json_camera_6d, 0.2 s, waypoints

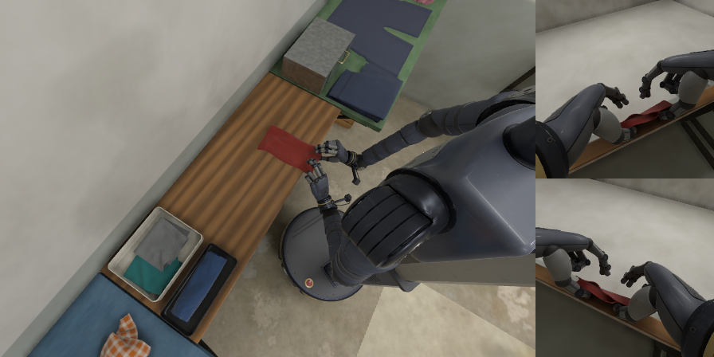R 204 -101 989, -99 -2 12, -11 -39 -92, 44, tips 16 20 124, 23 79 125, 7 79 124, -10 40 63, -21 39 57. L 168 -49 964, -51 -73 45, 3 51 86, 47, tips 16 -19 124, 23 -80 126, 6 -81 124, -10 -40 63, -21 -39 57. Base. Camera 876, 7 -38 -92
{"right": {"position": [0.204, -0.101, 0.989], "rotation": [-0.063, 0.922, -0.382, -0.109, -0.387, -0.916], "gripper": 0.044, "thumb": [0.016, 0.020, 0.124], "index": [0.023, 0.079, 0.125], "middle": [0.007, 0.079, 0.124], "ring": [-0.010, 0.040, 0.063], "little": [-0.021, 0.039, 0.057]}, "left": {"position": [0.168, -0.049, 0.964], "rotation": [0.860, -0.451, 0.241, 0.025, 0.509, 0.861], "gripper": 0.047, "thumb": [0.016, -0.019, 0.124], "index": [0.023, -0.080, 0.126], "middle": [0.006, -0.081, 0.124], "ring": [-0.010, -0.040, 0.063], "little": [-0.021, -0.039, 0.057]}, "base": [0.000, 0.000, 0.000]}

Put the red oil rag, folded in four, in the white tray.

{"right": {"position": [0.206, -0.102, 0.985], "rotation": [-0.062, 0.922, -0.381, -0.108, -0.386, -0.916], "gripper": 0.031, "thumb": [0.016, 0.028, 0.123], "index": [0.023, 0.071, 0.125], "middle": [0.007, 0.071, 0.124], "ring": [-0.010, 0.040, 0.060], "little": [-0.021, 0.039, 0.055]}, "left": {"position": [0.170, -0.048, 0.960], "rotation": [0.860, -0.449, 0.241, 0.025, 0.509, 0.860], "gripper": 0.035, "thumb": [0.016, -0.027, 0.123], "index": [0.023, -0.073, 0.125], "middle": [0.006, -0.074, 0.124], "ring": [-0.010, -0.040, 0.060], "little": [-0.020, -0.040, 0.055]}, "base": [0.000, 0.000, 0.000]}
